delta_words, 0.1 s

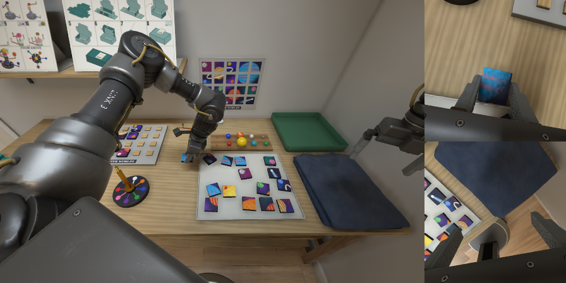R 462 338 279, 0 100 0, 88 0 -48, 110. L -108 525 467, -40 91 0, 0 0 100, 44. Base. Head 29 43. Camera 609, 0 68 73, 100 0 0

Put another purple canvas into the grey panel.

R right 0 L left 37 up 5 away 18 cw 10 close 3 B500500500
